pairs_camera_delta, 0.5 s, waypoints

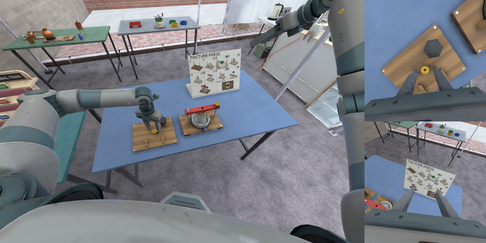R 368 -384 587, -35 -6 93, 87 -40 30, 71. L -171 49 740, 0 61 79, 96 22 -17, 52. Base. Camera 659, 0 -61 -79

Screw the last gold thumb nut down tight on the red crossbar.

R: position x=+0 y=+0 z=+0 | L: position x=+0 y=+12 z=+15 rotation rx=+0.1 ry=+0.0 rz=+0.0
